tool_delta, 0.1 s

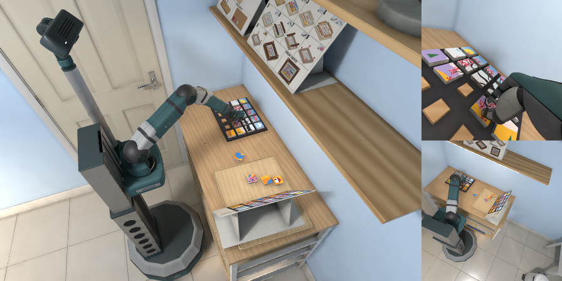R 105 1183 1166, -8 99 15, 87 0 49, 7, tips 15 31 124, 16 62 125, 6 44 74. Base. Camera 1227, -4 76 65, 100 6 0

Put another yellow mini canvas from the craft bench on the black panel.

R502493501501499498501t500499500i500500500m500500499 B500500500
